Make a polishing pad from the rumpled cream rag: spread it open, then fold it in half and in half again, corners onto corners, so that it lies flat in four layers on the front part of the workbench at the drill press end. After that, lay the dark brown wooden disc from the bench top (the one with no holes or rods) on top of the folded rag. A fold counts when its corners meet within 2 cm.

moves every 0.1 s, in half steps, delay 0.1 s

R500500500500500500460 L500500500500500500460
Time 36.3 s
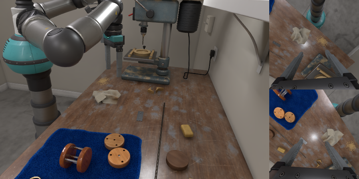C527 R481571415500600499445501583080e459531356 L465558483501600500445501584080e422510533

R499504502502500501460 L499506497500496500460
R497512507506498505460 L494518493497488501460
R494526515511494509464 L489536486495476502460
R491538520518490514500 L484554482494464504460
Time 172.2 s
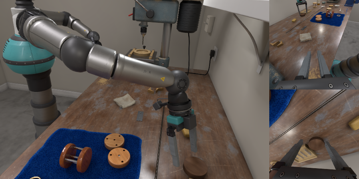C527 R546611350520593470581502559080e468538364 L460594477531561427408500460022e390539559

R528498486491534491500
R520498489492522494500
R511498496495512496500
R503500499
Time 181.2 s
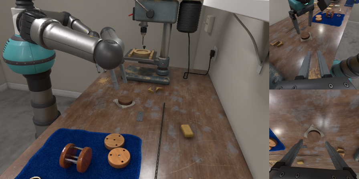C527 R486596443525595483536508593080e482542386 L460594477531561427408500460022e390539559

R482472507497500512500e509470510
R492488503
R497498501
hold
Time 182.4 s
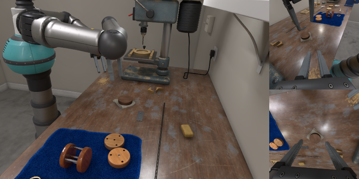C527 R482589444516597480536513593080e484536389 L460594477531561427408500460022e390539559

done
